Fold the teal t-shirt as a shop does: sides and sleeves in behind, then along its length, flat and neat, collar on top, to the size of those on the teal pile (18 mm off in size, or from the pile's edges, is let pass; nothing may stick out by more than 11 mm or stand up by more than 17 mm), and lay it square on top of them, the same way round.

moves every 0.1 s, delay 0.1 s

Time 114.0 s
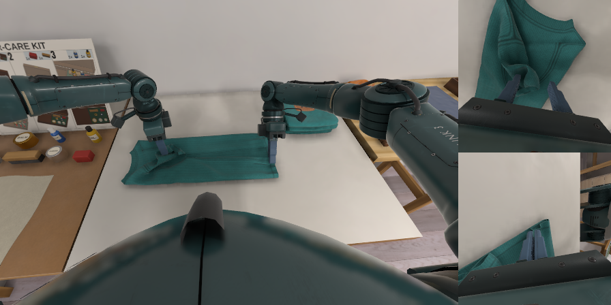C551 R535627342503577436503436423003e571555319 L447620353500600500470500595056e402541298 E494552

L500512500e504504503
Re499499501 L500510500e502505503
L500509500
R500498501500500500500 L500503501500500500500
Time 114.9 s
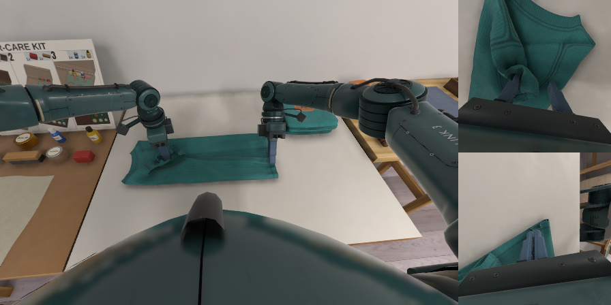C551 R535628342503577436503436423003e571555319 L447626353500600500470500595056e404544299 E494552

L499500502
L499500502500500500491
hold
L500500501500500500494
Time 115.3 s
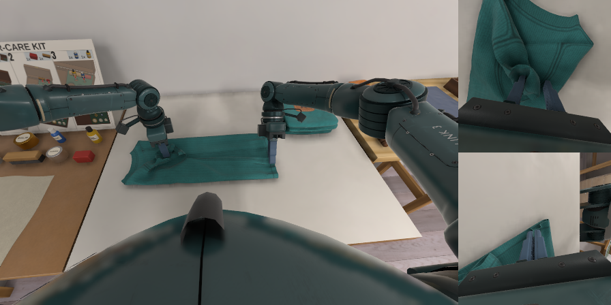C551 R535628342503577436503436423003e571555319 L447626354500600500470500595038e404544299 E494552

L500500502
L500500502500500500493
hold
L499500501500500500494
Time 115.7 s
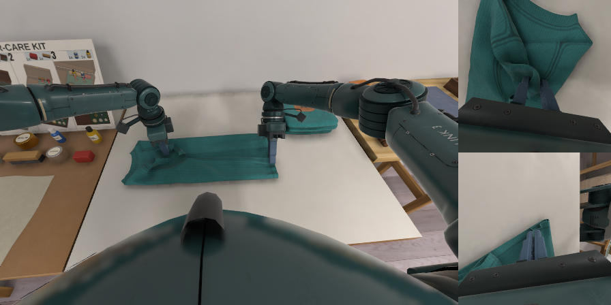C551 R535628342503577436503436423003e571555319 L447626355500600500470500595025e404544299 E494552

L499500502
L499499502500500500494
hold
L500500502500500500496
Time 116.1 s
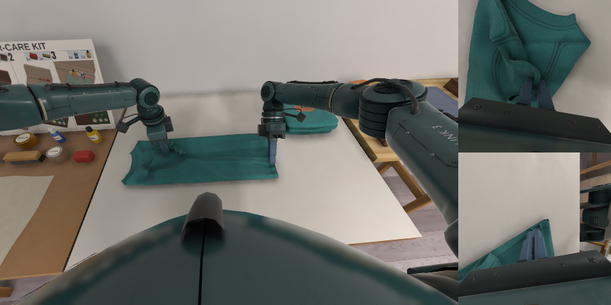C551 R535628342503577436503436423003e571555319 L446626355500600500470500595012e404544299 E494552

hold
L500500501500500500495
L499500501
L499500502
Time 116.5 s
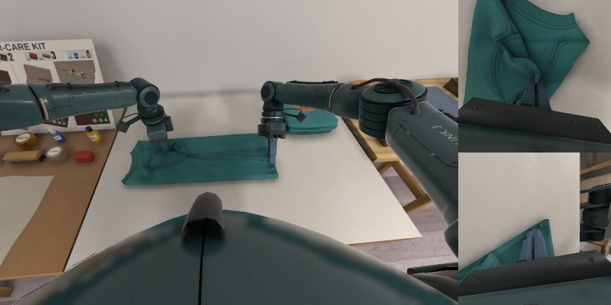C551 R535628342503577436503436423003e571555319 L446626356500600500470500595003e405544299 E494552

hold
L500499500
L499497499500501500500
L498494499500502500500
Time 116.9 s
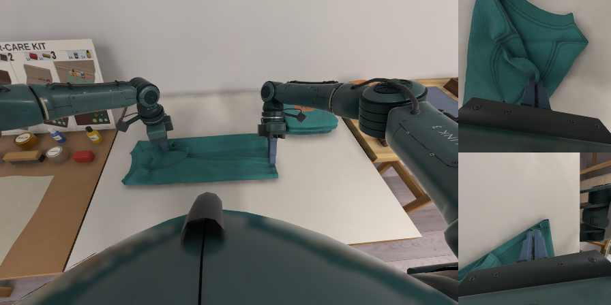C551 R535628342503577436503436423003e571555319 L446625356500600500470500596003e405544299 E494552

L498491499500503500500
L497489498500504500500
L497489497500504500500
L497489497500504500500
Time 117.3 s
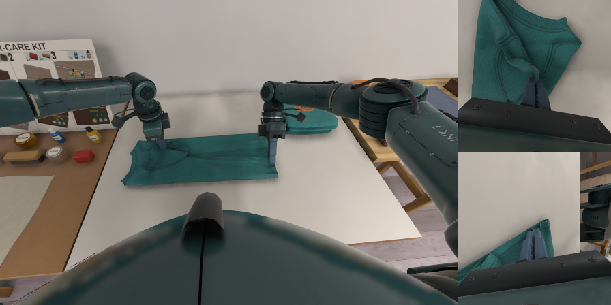C551 R535628342503577436503436423003e571555319 L445621355500600500475500597003e402542298 E494552

L497488498500504500500
L497489498500503500500
L498491498500503500500
L498493499500503500500
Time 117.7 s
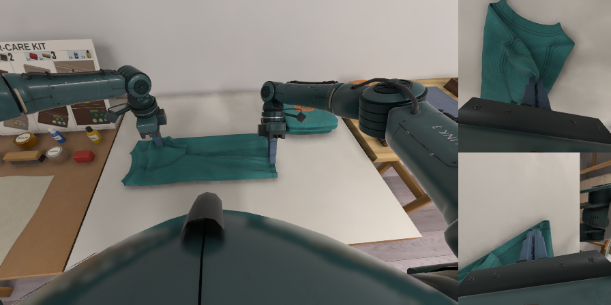C551 R535628342503577436503436423003e571555319 L444616354500600500481500598003e400539297 E494552

L498496499
hold
L500500500
hold
hold
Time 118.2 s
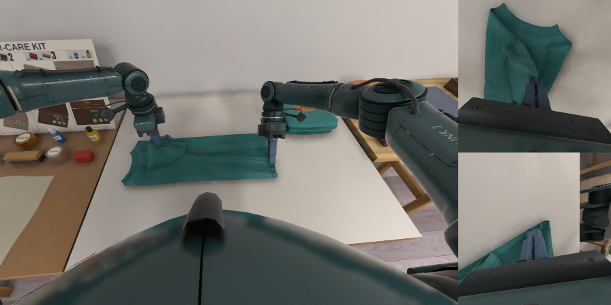C551 R535628342503577436503436423003e571555319 L443615354500600500482500598003e400539297 E494552

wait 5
R500500500501500500500 L499503500495501499500
R500501500503500500500 L497506501490502499500
R500501501504500500500 L497508503489502499500
R500500501504499500500 L498508502489501498500
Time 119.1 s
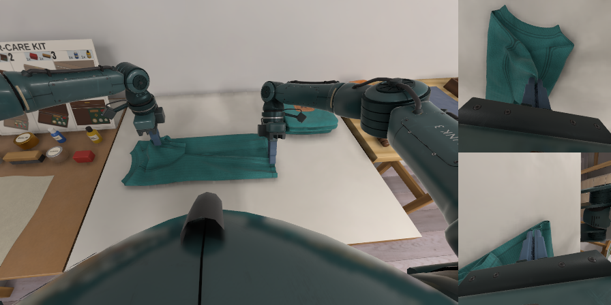C551 R535628342503578438504438422003e572554319 L442617354501600491483509598003e404542299 E494552

R500500500504499500500 L497508501489501498500
R500500500504500500500 L497507502489502499500
R500500500504500500500 L498506502491502499500
R500500501504500500500 L499507500493502499500
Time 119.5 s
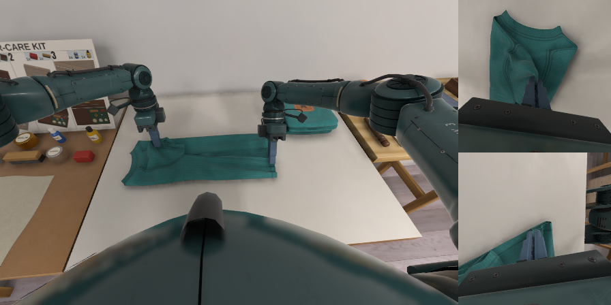C551 R535628342503582443504443418003e576552318 L441620355503597474486526596003e413547303 E494552

R499500501503500500500 L499508500493502499500
R499500500503500501500 L499508500492503500500
R500501500504499501500 L499507500493503500500
R501500501505499500505 L500506500495502499510
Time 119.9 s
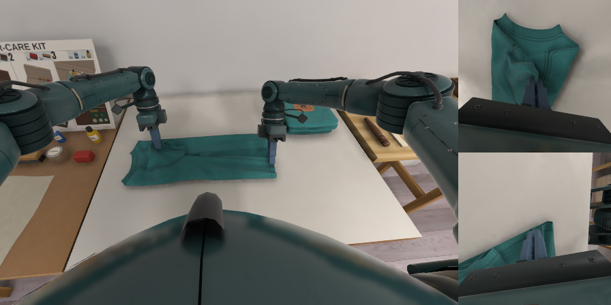C551 R535628342502585448505448415003e578551318 L441624355504593463490537592003e422552306 E494552

R500500501508500500500 L500504501501501500504
R500501502512500501505 L500502502507501501504e481490495
R500501502513499501500 L499500502511500501500
R499500502513499501505e516488495 L500499503511500501508
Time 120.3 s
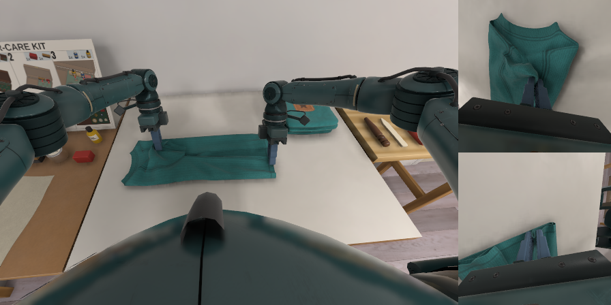C551 R535628343502592460506460408011e584547316 L441625356503594467491533594010e417550305 E494552

R499501502514499501500 L500499503511500501500
R500500503514499501505 L500499503511500501505
R500500503514500501500 L500500502511500501500
R500501502513500501505 L501500503511500500505
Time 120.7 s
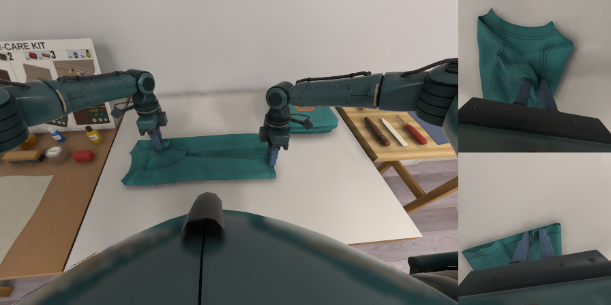C551 R535628345501598480508480402021e591543314 L441624357501599484491516598021e409546301 E494552

R499501502513499501500 L501500503511500500500
R499500503513499501500 L500500503510500501500e488490493
R499500504510500501500 L500500505508500501500
R499501506506500501500 L500500508505500500500
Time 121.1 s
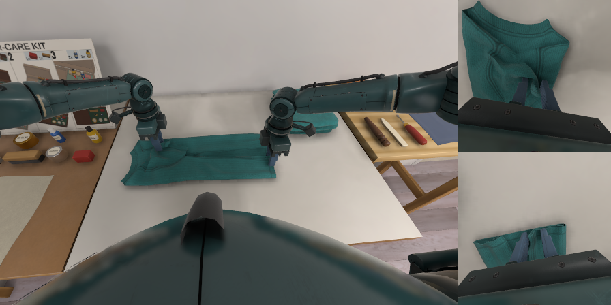C551 R534629346500600500509500400026e594542312 L441625358500600500491500600026e404543299 E494552

R499502506503500500500 L500501508504500500500
R499501506503500500500 L500500508504500500500
R499500506504500500500 L500500508503500501500
R499501506504500500500 L500500508503500501500
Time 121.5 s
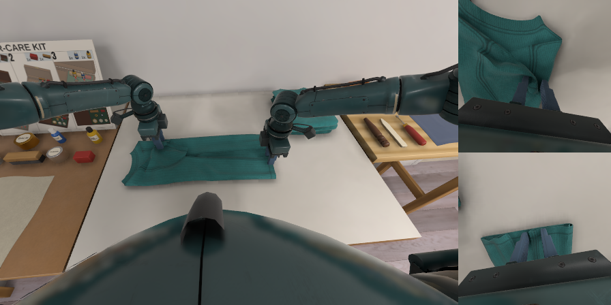C551 R534629348499600506509506401026e594542312 L441625362500600506491494599026e405544299 E494552

R499501507503500501500 L500501508504500500500
R499501507503500501500 L500500508504500500500
R499500506504500500500 L500500509504500500500
R499499506504500500500 L500499508503500500500
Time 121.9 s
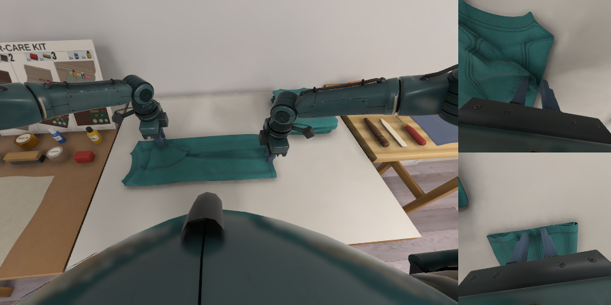C551 R534629351499599511509511401026e594542312 L441625365499599511491489599026e405544299 E494552

R499493504 L500494505502500500500
R500486501 L500487502501500500497
R500485499499500500500e501490500 L501485498
R500486499498500500503 L501487495498500500495
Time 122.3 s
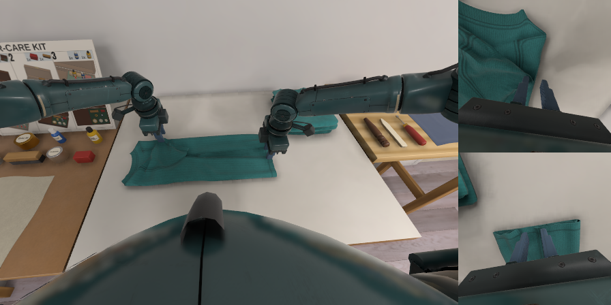C551 R533625352498599514509514401026e595539312 L441622367499599514491486599023e404542299 E494552

R500485499498500499500 L501487494497500500500
R500482500498500500500 L502484494497500500496
R501481499497500500500 L503483493497500500500
R501482499497500500500 L503483493497500500496
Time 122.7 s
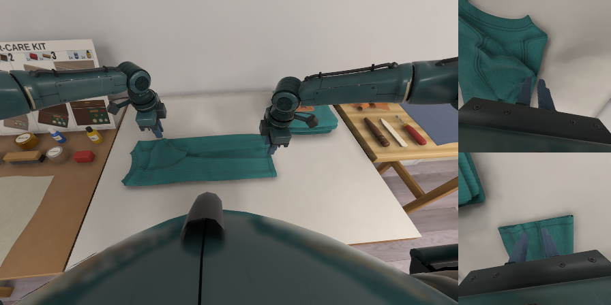C551 R533618352499599511509511401029e596536312 L442615364499599510491490599014e403539299 E494552

R500484499498500499500e502496499 L502486494e499489499
R500488499498500499500e499492500 L501489496498500500500
R500493499 L501493497
hold
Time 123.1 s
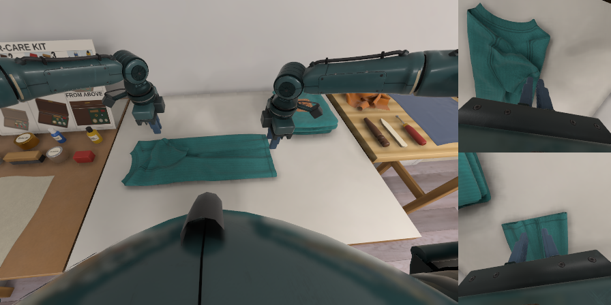C551 R533611352499600507509507401029e596533312 L443609362499600507491493599009e402535298 E494552

hold
hold
R497501503500503500503 L499502501500504500503
R495502505499507500505 L498502501500508500507
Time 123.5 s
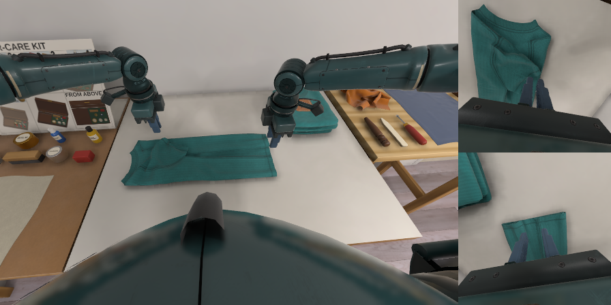C551 R533611352500600507509507401029e595533312 L443609362499600507491493599009e402535298 E494552

R493502505499510500500 L497503501500510500500
R492502505500512501503 L497503501499511500504
R491502506500513501500 L498503501499512500500
R490503507499513500503 L498503501500513500504
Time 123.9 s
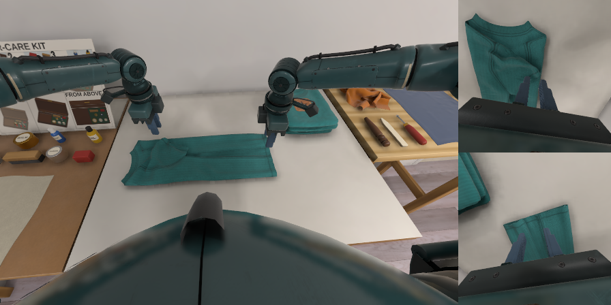C551 R530612354500600507493507400037e591534314 L442610362500600506507494600020e402537298 E494552

R490503508499514500500 L497504502500514500500
R489503508500515500503 L496504502499516501505
R489503508500516500500 L497504501499517501500e501500501
R488503508499517501504 L497504501499517500505
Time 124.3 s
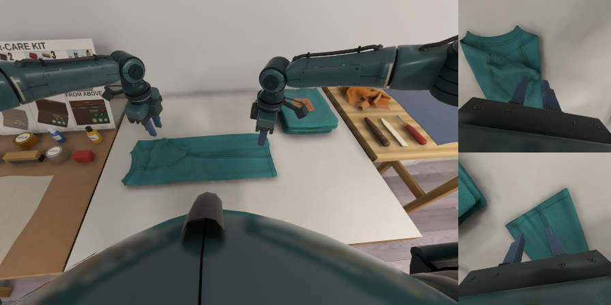C551 R526613357501600506474506404043e587535316 L440611363500600505526495596029e402538298 E494552

R488503509499517501500 L496504502500517500500
R488504509499518500504 L497505502499517501506
R487503509500518500500 L497504502499517501500
R487503509500518501503e484502505 L497504501499518500505
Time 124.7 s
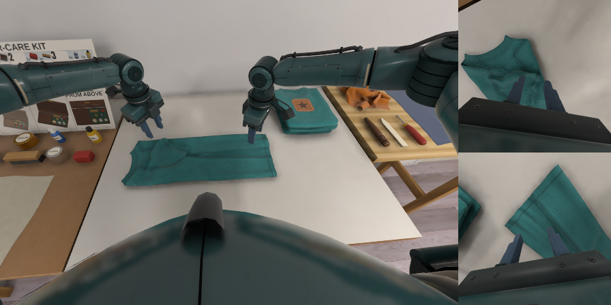C551 R520615361501600504446504416051e578538319 L439614364501600504553496585040e403540299 E494552

R487503509500518501500e483501505 L496504501500519500500
R487504509499518500503 L496504502500518500505
R488504510499518500500 L496505502499518501500
R488503510499518501504 L497505502499518501505
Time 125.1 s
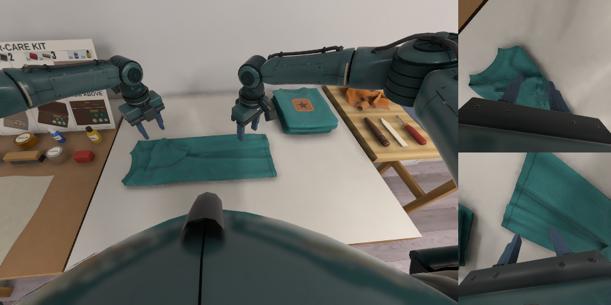C551 R515617365501600503425503433057e571539321 L437615365501600503574497567050e403541299 E494552

R487503509500517501500 L497504501499517500500
R488503508500517500503 L496504501499517500505e502500501
R489503508500516500500 L496504501500517500500
R489503508499515500500 L497503502500516501504
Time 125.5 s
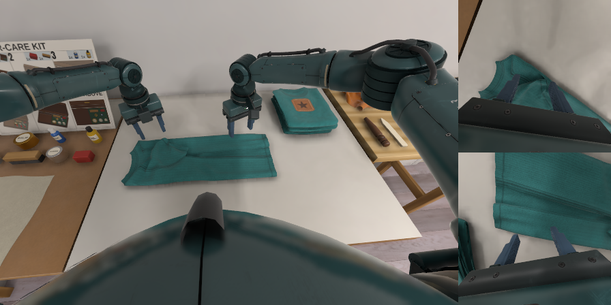C551 R509618369501600502410502455064e563542322 L436617365501600501589498545060e404542299 E494552

R489503508499515500500 L497503502499514501500
R490503507500514501505 L497504502499513500503
R491502507500512501500 L497504501500513500500
R492502506500511500500 L498503500500512500503
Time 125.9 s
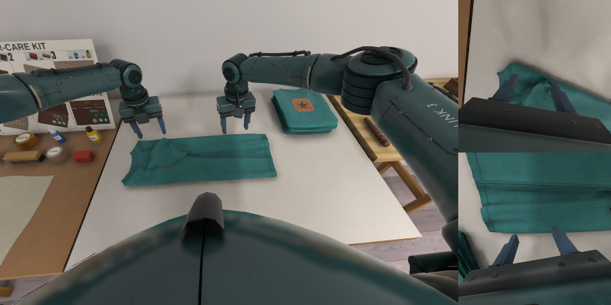C551 R505619372500600501404501474069e558544322 L434619366501600500596499527067e405543299 E494552

R493502505500510500500 L498502501499510500500
R494503505500509500500 L498503501499509501500
R496507503500505500500 L500506501
R499513501 L500510500
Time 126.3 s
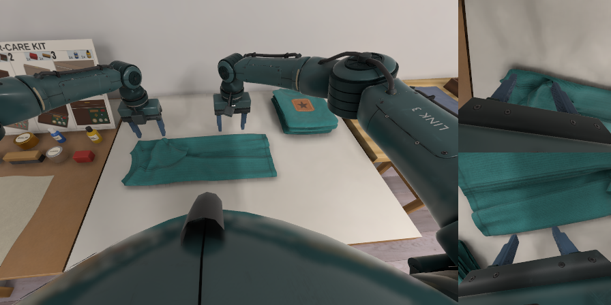C551 R502620374500600500400500490069e551546321 L433620366500600500600500510070e406545300 E494552

R500517500500500500500e494507499 L500514500
R500519500 L500516500
R500517500 L500515500
R500515500 L500513500
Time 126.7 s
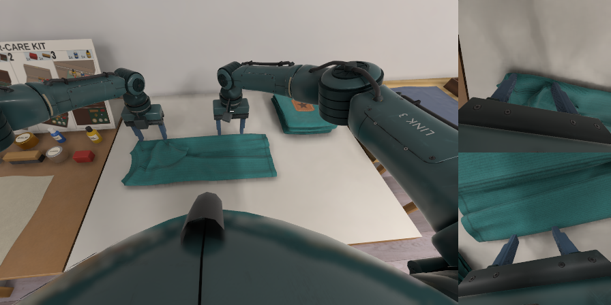C551 R502628374500600500400500491069e549550320 L434626366500600499600501510070e407549300 E494552

R499508500 L500507500
R500501500 L500501499
R500491500 L500493499e497493499
R500481500 L500485500e496489499
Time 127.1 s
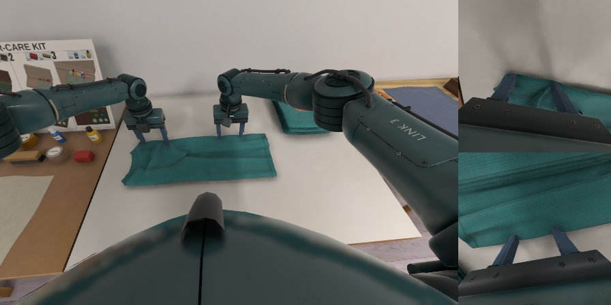C551 R502630374500600500400500490069e549551320 L434628366500600500600500510070e407549300 E494552

R501475500 L499479501e495488498
R500476500 L500480500e496489499
R500486500 L500488500e497491498
L500496500
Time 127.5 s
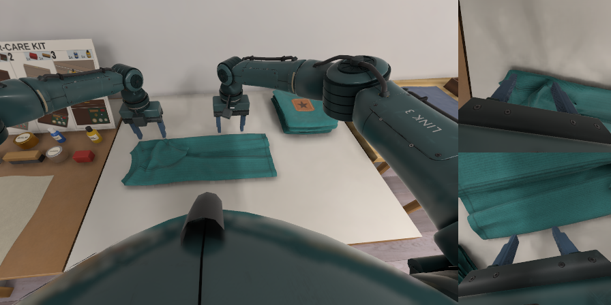C551 R502620374500600500400500491069e552545321 L434620366500600500600500510070e406544300 E494552

R500500500
hold
R500500498 L500500499
R501500487 L503500492
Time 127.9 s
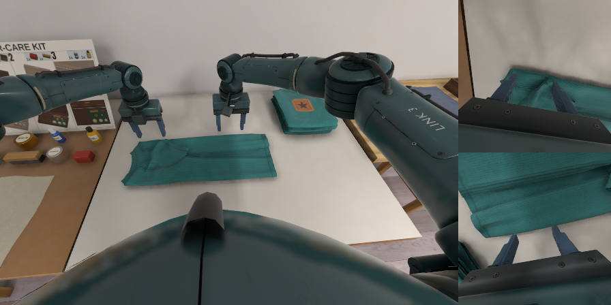C551 R502620374500600500400500491069e552545321 L434620366500600500600501510070e406544300 E494552

R503499475 L507500484500500500496
R505499464e529487501 L510500478
R505500457 L511500474
R505500453 L512500472
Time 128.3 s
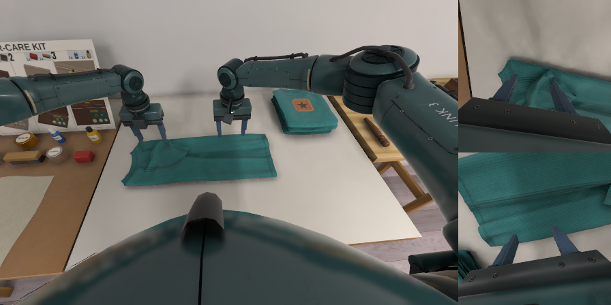C551 R503620362500600501400500490069e564540322 L437620359499600500600501510066e400542297 E494552

R505500451 L513500471500500499495
R505500452e519491498 L513499471e489494493
R504500455e515492497 L512499473
R504500461e509495498 L510500476
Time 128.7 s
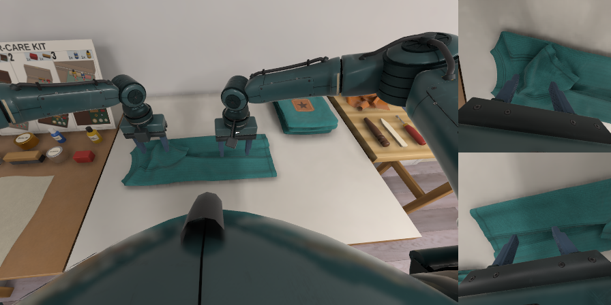C551 R505620342500600501400500490069e573536320 L442620346500600500600500510061e395540293 E494552

R503501469e505497499 L508501481
R502506483 L505505489
R501513494 L502510497
R500518499 L500514500
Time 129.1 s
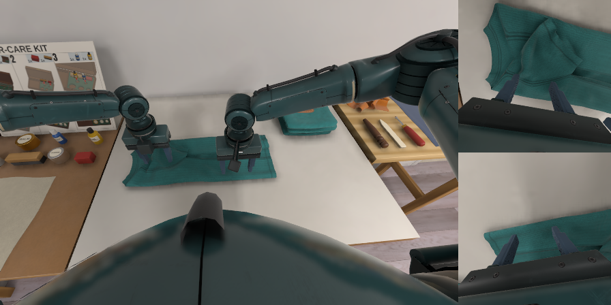C551 R506624331499600500400500490069e574539320 L445623340500600500600500510061e394542292 E494552

R499518501 L499514500
R499518500 L500512500
R500515500 L500510500
R500509500 L500506500500501500497
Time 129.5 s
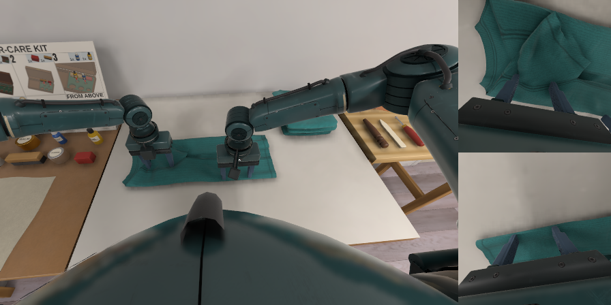C551 R506631331500600500400500490069e573543320 L445628340500600500600500510061e395544293 E494552

R500501501 L500501500
R501491500 L500493500
R501481500 L500485501
R500475500e504484500 L500481501
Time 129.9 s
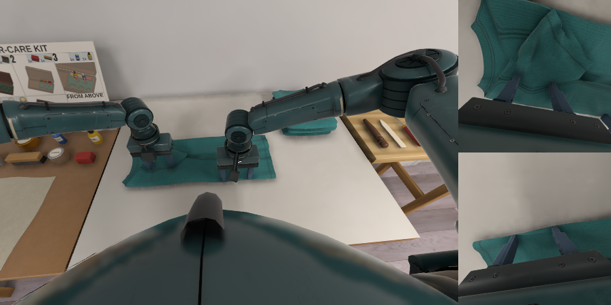C551 R506630331500600500400500490069e574541320 L445627340500600500600500509058e394543292 E494552

R500476500e502484500 L500483500e497496499
R500486500 L500490500e498496499
R500495500
L500499500
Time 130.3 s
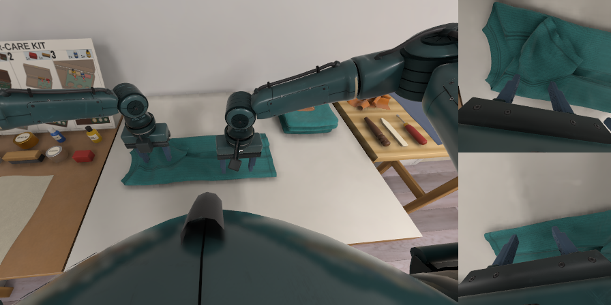C551 R506620331500600500400500490069e575535320 L445619340500600500600500509058e394539292 E494552

hold
hold
hold
R505499501 L496500491500499500505
R511498502500500500494 L492500482500499500509
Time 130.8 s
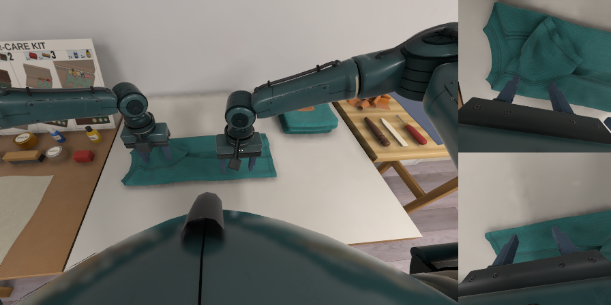C551 R506620331499600500400499490069e575535320 L445619339500600500600500509058e393539292 E494552

R515497503 L488500476500500500500
R516497504500500500492 L487500474500501500503
R518497505 L488500476500500500500
R520496504500500500494 L490500480
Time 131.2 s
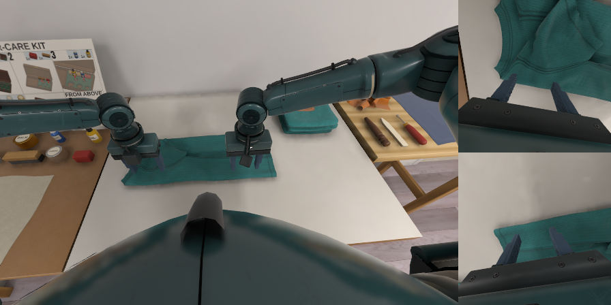C551 R513618333499600500400499490058e580534318 L440619329500600500600500509070e387539285 E494552

R521496504 L494505488
R522496505500500500495 L498511496
R523496506e517495492 L500516499
R522496505500500499495e516494492 L500517500
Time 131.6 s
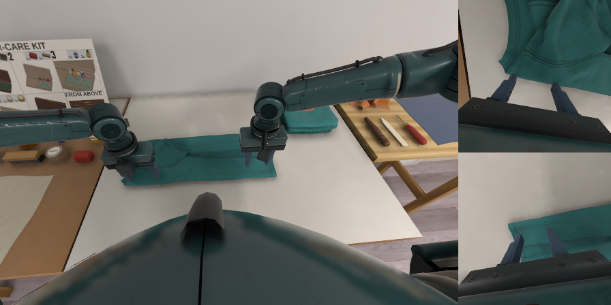C551 R524617335499600500400499490047e591533314 L438624324500600500600500510070e383541281 E494552

R521496504e515497492 L500515500
R521497505500500500496e516497491 L500513500
R519496505 L500507500
R517497504500500500497 L500502500
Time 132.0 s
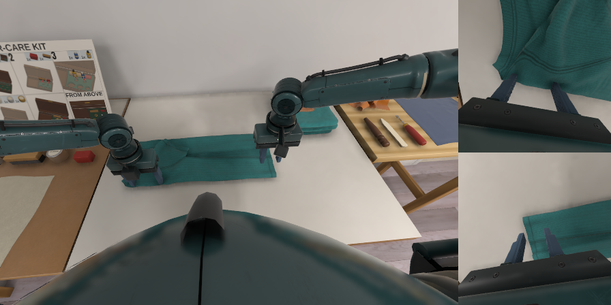C551 R533615337500600500400500490038e597532310 L438629325500600500600500510070e384543282 E494552

R515497503 L500492500
R512498503 L500483500
R507499501 L500478500
R502499500 L502479500
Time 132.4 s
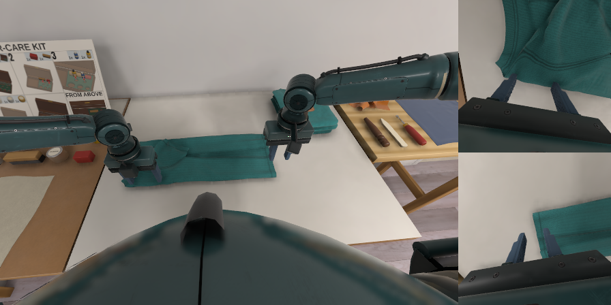C551 R538614338500600500400500490035e601531308 L438623325500600500600500510070e383541281 E494552

L512488502
L524496503e515497517
L533500504e521497523
L539500504
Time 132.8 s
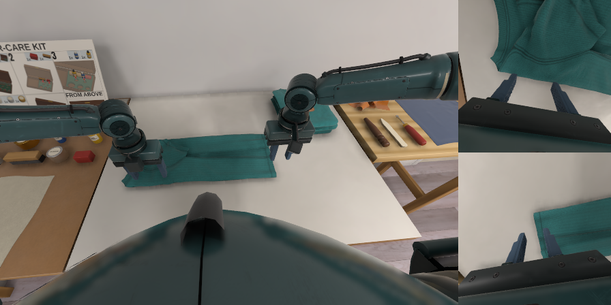C551 R538614338500600500400500490035e601531308 L447620326500600500600500510070e389538287 E494552

R500500500 L541500504
L541499504
L536500504
L529501503
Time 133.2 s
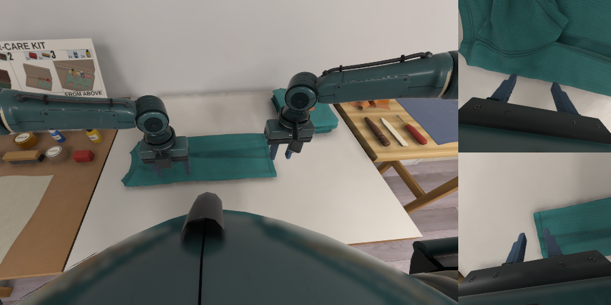C551 R538613338500600500400500490035e601531308 L464619328500600500600500510070e400540297 E494552

L516506502
L505511501
L500515500
L499517500
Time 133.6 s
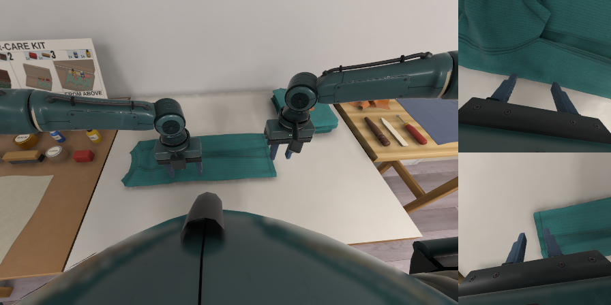C551 R538614338500600500400500490035e601531308 L469623328500600500600500510070e404543299 E494552

L500516500
L500513499
L500507500
L500501500
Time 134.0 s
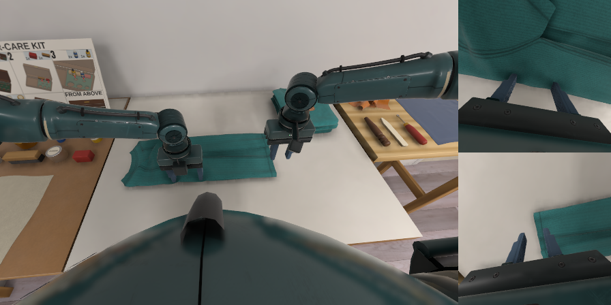C551 R538614338500600500400500490035e601531308 L468629328500600500600500510070e405546299 E494552

L500492500e501493501
L500483500e498487500
L500478500
L500479502
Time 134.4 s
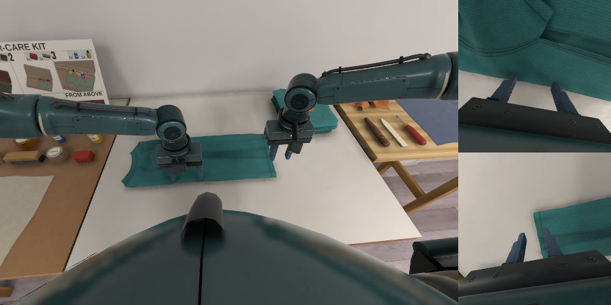C551 R538614338500600500400500490035e601531308 L469623328500600500600500510070e404542299 E494552

L499487513
L498496525
L497501534
L496501540
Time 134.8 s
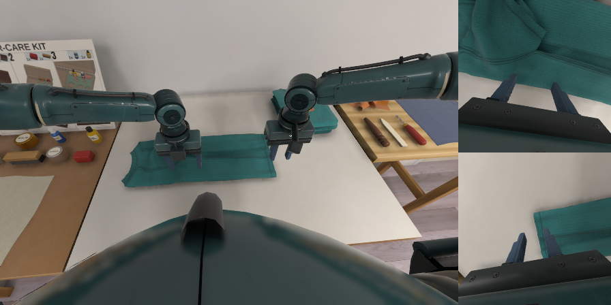C551 R538614338500600500400500490035e601531308 L468620335500600500600500510070e405541300 E494552

L496500544
L496500546e524503511
L496501545
L496500543
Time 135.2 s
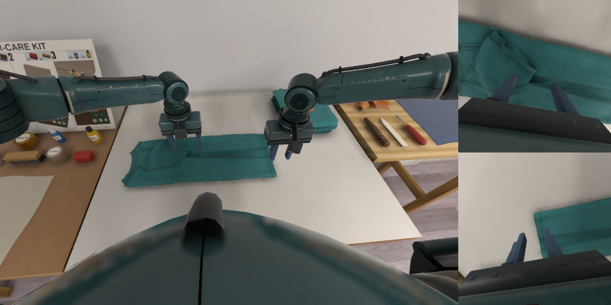C551 R538614338500600500400500490035e601531308 L466620357500600499600500510070e416544305 E494552

L496500537
L497501530
L498506517
L500511506
